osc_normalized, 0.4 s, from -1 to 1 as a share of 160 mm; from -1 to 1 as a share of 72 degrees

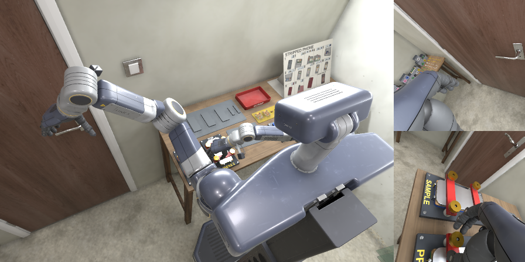R 370 10 911, 0 0 -100, 44 90 0, 36, tips 15 21 124, 24 73 125, 6 72 125, -10 40 66, -21 39 60. L 423 528 1367, 0 0 -100, -59 -80 0, 96, tips 15 12 123, 21 -106 124, 4 -106 125, -13 -107 122, -28 -104 102. Base. Camera -95 392 1919, 53 -29 -80, -44 -90 4

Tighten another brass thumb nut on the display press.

[0.006, 0.001, 0.002, 0.003, -0.001, 0.137, 0.25, 0.000, 0.000, 0.000, 0.000, 0.000, 0.000, 0.000, 0.000, 0.000, 0.000, 0.000, 0.000, 0.000, 0.000, 0.000, 0.001, -0.002, 0.000, 0.000, 0.000, 0.000, -1.00, 0.000, 0.000, 0.000, 0.000, 0.000, 0.000, 0.000, 0.000, 0.000, 0.000, 0.000, 0.000, 0.000, 0.000, 0.000, 0.000, 0.000, 0.000]
